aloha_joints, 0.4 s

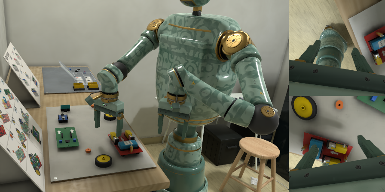R joints 55 -2 -56 74 89 -132 -94, 468 25 938, 0 1 -100, 35 -94 -1, 98. L joints 39 50 -50 136 114 -138 -24, 309 213 972, 0 0 -100, 56 -83 0, 78. Torso joints 397. Base. Camera 930 840 1410, -57 -75 -33, -81 58 9
[0.683, 0.864, -0.879, 2.371, 1.983, -2.402, -0.426, 0.71, 0.960, -0.039, -0.983, 1.298, 1.562, -2.308, -1.647, 0.89, 0.397, 0.000, 0.000, 0.000]

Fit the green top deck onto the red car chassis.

[0.685, 0.864, -0.881, 2.371, 1.984, -2.403, -0.425, 0.71, 0.991, 0.017, -0.905, 1.226, 1.549, -2.295, -1.095, 0.89, 0.397, 0.000, 0.000, 0.000]
